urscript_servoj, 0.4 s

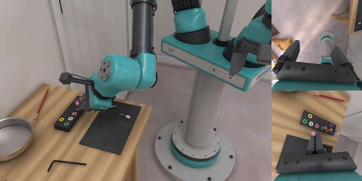R joints -27 66 80 -63 68 93, 740 0 75, 25 -57 -79, -49 -77 41, 2. L joints 1 19 98 -22 64 9, 572 387 293, 0 0 -100, 0 -100 0, 94. Camera 982 490 538, -53 -59 -61, -74 67 0
servoj([-0.4639, 1.1521, 1.3933, -1.1014, 1.1909, 1.6260]) # right
rq_move(250) # right
servoj([0.0147, 0.3362, 1.7150, -0.3906, 1.1164, 0.1630]) # left
rq_move(0) # left

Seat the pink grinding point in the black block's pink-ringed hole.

servoj([-0.4188, 1.1213, 1.4621, -1.2199, 1.1209, 2.2435]) # right
rq_move(255) # right
